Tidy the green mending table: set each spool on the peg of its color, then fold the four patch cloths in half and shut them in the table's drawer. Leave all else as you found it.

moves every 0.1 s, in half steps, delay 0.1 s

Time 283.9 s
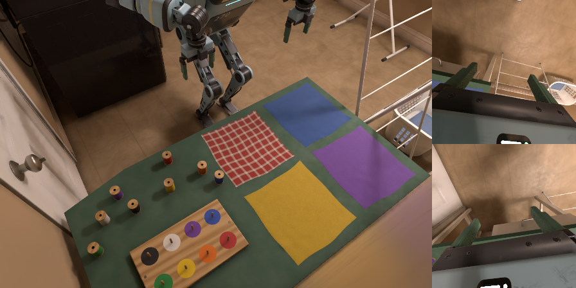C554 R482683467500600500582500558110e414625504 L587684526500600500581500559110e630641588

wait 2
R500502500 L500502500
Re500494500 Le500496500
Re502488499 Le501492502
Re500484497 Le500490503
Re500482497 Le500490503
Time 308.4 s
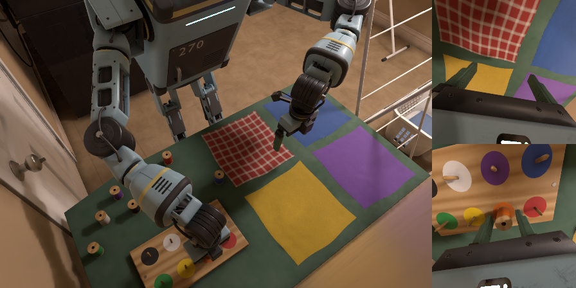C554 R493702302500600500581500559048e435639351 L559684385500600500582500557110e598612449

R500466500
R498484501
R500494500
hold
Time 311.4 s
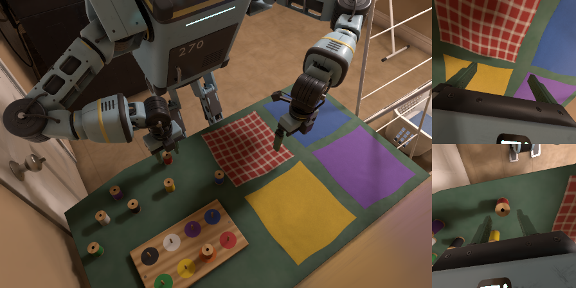C554 R458700379500600500581500559054e383636365 L559683385500600500582500557110e598612449

R496544505
R498538501
R500526500
R500514500
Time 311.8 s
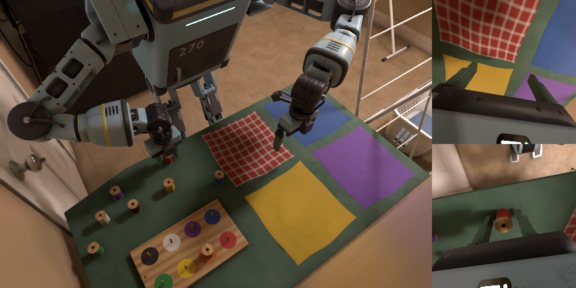C554 R457709381500600500581500559051e383640366 L559684385500600500582500557110e598612449

hold
hold
R500500500502500499497
hold
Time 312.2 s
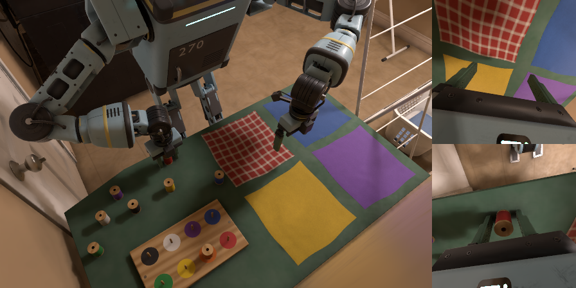C554 R457711381500600499581500559051e383640367 L559684385500600500582500557110e598612449

R501502502500500500497
hold
R500500500500500500497
hold
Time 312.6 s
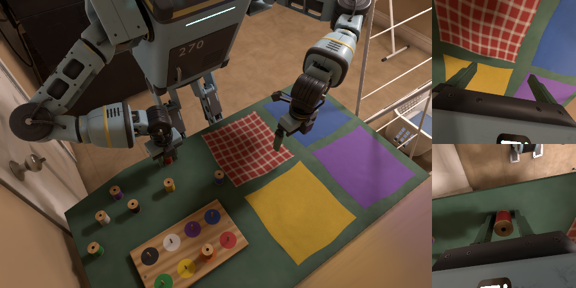C554 R457711381500600499581500559042e383641367 L559684385500600500582500557110e598612449

R500500500500500500497
hold
R501500502500500500497
hold
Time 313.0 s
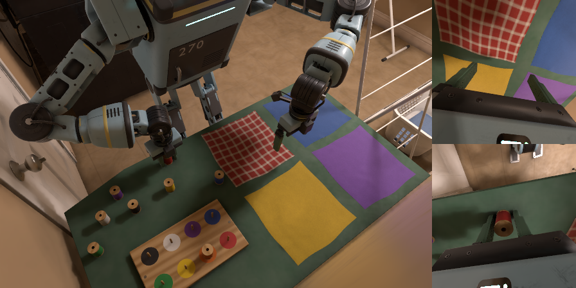C554 R457711381500600500581500559036e383641367 L559684385500600500582500557110e598612449

R500500500500500500497
hold
R500500500500500500497
hold
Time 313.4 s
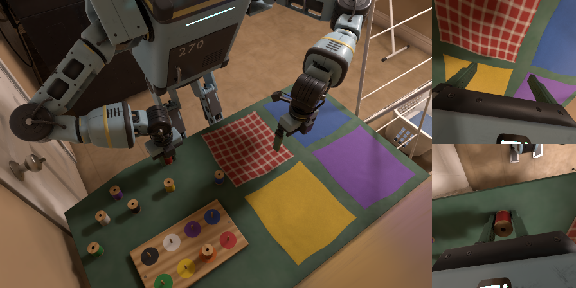C554 R457711381500600500581500559030e383641367 L559684385500600500582500557110e598612449

R500500500500500500497
hold
hold
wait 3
R502488499
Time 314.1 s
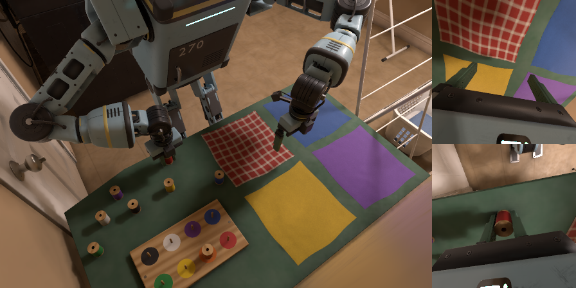C554 R457711381500600500581500559029e383641367 L559684385500600500582500557110e598612449

R502474496
R506454491
R511442482
R525440466
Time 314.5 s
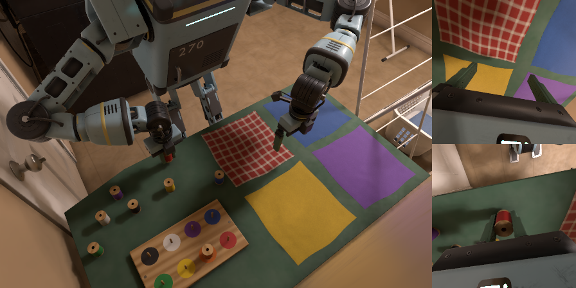C554 R458704380500600500581500559029e383639366 L559684385500600500582500557110e598612449

R535448451
R546462438
R550476430e545500473
R551488429e549502475
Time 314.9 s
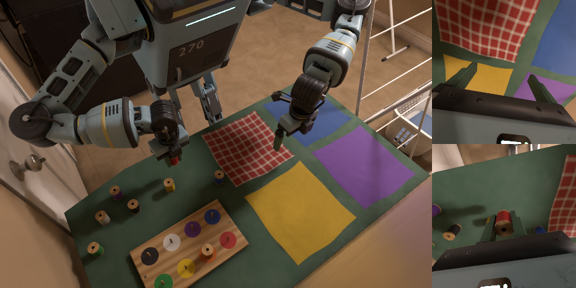C554 R466694368500600500581500559029e388637362 L559684385500600500582500557110e598612449

R552496430e550506477
R553500427
R554502426
R554498426
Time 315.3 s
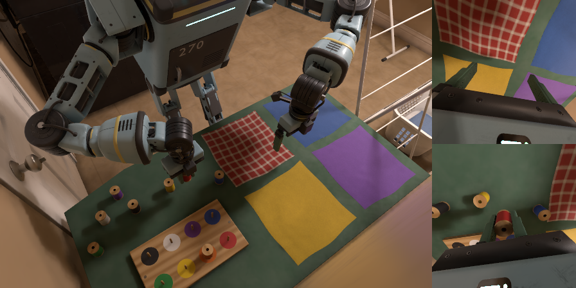C554 R477693353500600501581500559029e399638357 L559684385500600500582500557110e598613449

R554498426
R553498427
R554498426497500500500
R553500425
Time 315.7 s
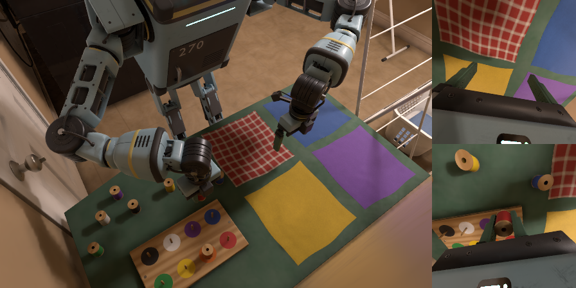C554 R489692337500600501581499559029e412639353 L559684385500600500582500557110e598612449

R553500425e570490490
R554498426
R553498427
R542510440
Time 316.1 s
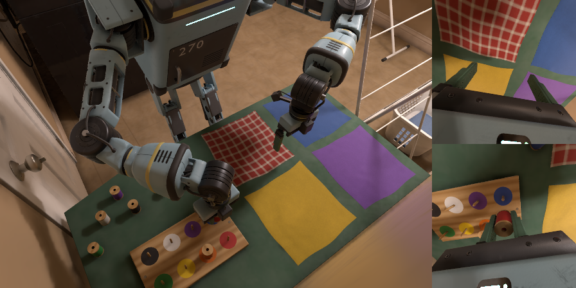C554 R501692321500600501581499559029e427638351 L559684385500600500582500557110e598612449

R532516453
R523516467
R516514478
R507508490
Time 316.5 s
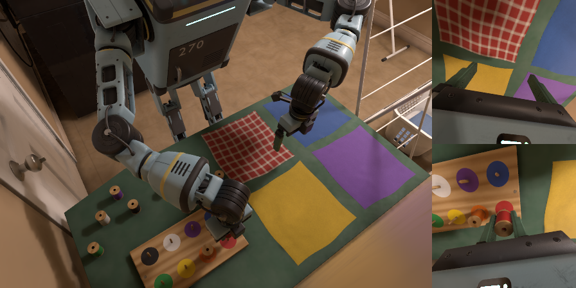C554 R507695312500600501581499559029e440637352 L559684385500600500582500557110e598612449

hold
hold
R500504500
R500508497
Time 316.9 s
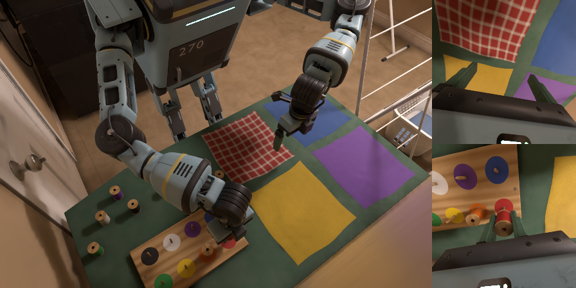C554 R508696312500600500581500559029e442638352 L559684385500600500582500557110e598612449

R502510499
R500508500
R500510500
R500512500
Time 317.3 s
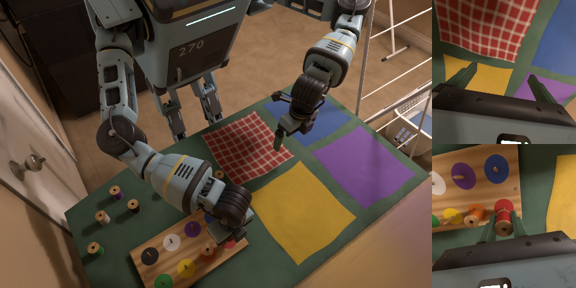C554 R508698311500600500581500559029e442638352 L559684385500600500582500557110e598612449

R501516502
R500516500
R499512498
hold
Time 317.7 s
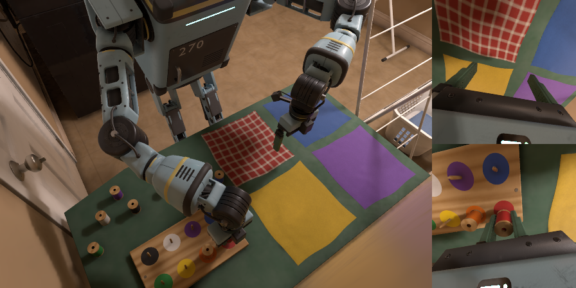C554 R508701312500600501581500559029e443640353 L559684385500600500582500557110e598612449

hold
R500508500
R500518500
R500524500
R500520500
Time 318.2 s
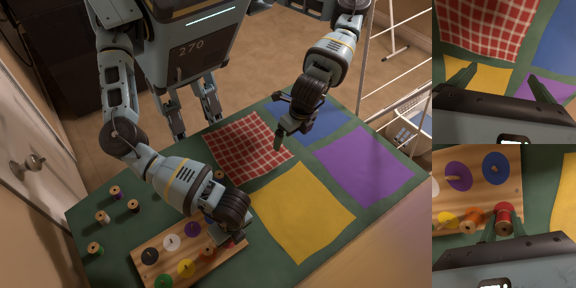C554 R508703312500600500581500559029e443641353 L559684385500600500582500557110e598612449

R500518500
R500514500
hold
hold
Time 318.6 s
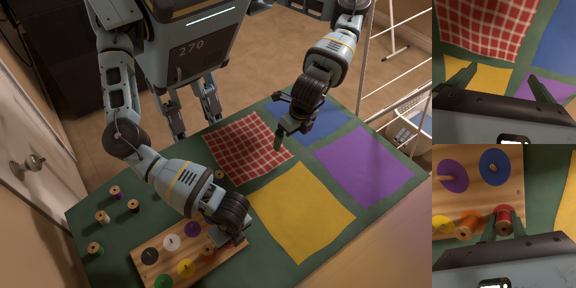C554 R508707311500600500581500558029e444642354 L559684385500600500582500557110e598612449

R501500502500500500519
hold
hold
hold
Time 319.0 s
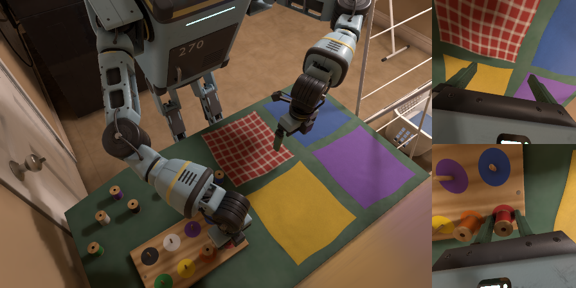C554 R508707312500600500581500559048e444643354 L559684385500600500582500557110e598612449

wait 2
R499488498
R499474498
R502456499
R500450500500500500503e492472489
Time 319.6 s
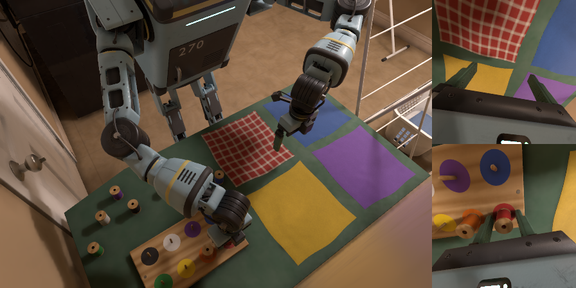C554 R508704311500600500581500559048e443642353 L559684385500600500582500557110e598612449

R500454500
R500466500
R500482500
R500494500500500500503
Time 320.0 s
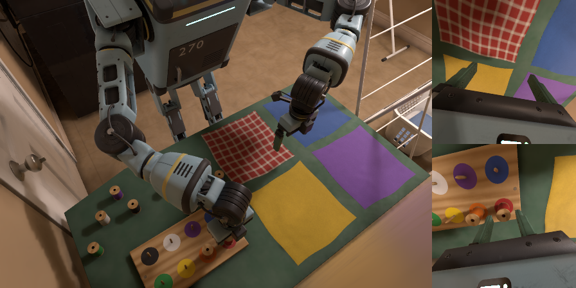C554 R508695312500600500581500559048e442637352 L559684385500600500582500557110e598612449

R500500500500500500503
hold
hold
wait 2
R487496512
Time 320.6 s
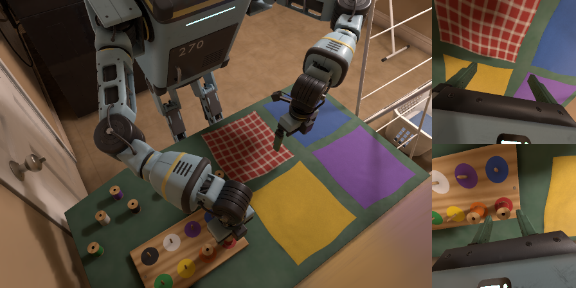C554 R508694311500600500581500559051e442637351 L559684385500600500582500557110e598612449

R472492526
R455490539
R446490551500500500503
R438496557
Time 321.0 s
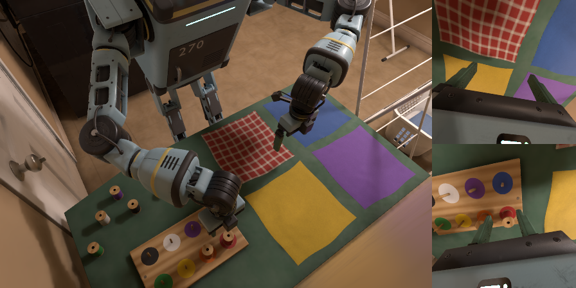C554 R501692318500600499581500559051e433637351 L559684385500600500582500557110e598612449

R436502558
R438506560
R439504559503500500500e428496512
R439504559e430490513
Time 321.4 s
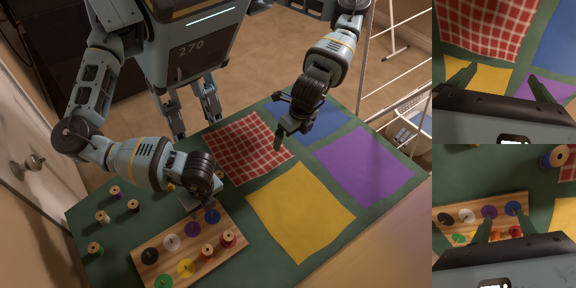C554 R488692330500600499581500559054e416639352 L559684385500600500582500557110e598612449

R438504557
R438504557
R438504557
R441506555
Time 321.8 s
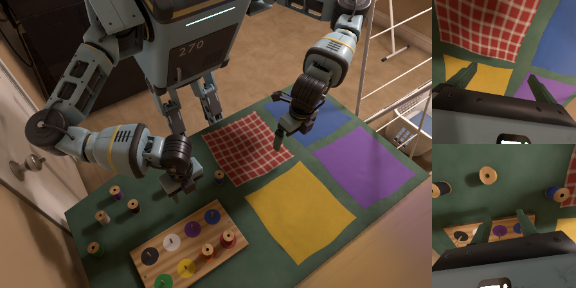C554 R474693342500600499581500559054e400637356 L559684385500600500582500557110e598612449

R444512552
R454524545
R464534535
R480542520503500500500
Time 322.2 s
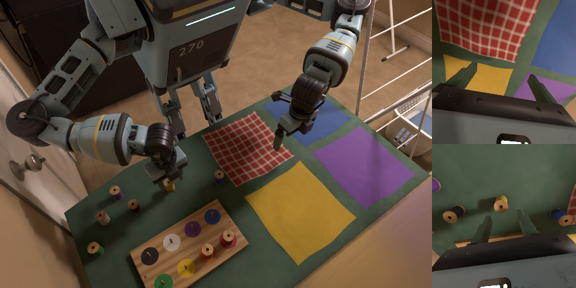C554 R463697353500600499581500559054e388635361 L559684385500600500582500557110e598612449

R492544506503500500497
R500546500
R502544499
R500536500
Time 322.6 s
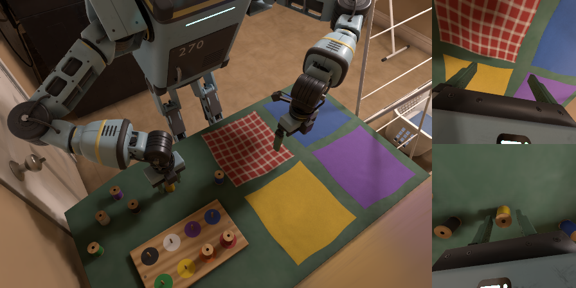C554 R461707354500600501581500559051e386637363 L559684385500600500582500557110e598612449

R500526500
R500514500
hold
hold
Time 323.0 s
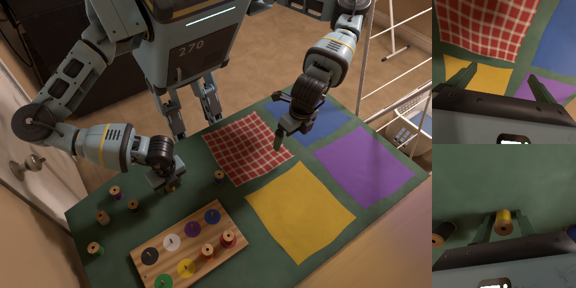C554 R461711354500600500581500559051e387639364 L559684385500600500582500557110e598612449

R500504500500500500497
hold
hold
R501502502502500499497
hold
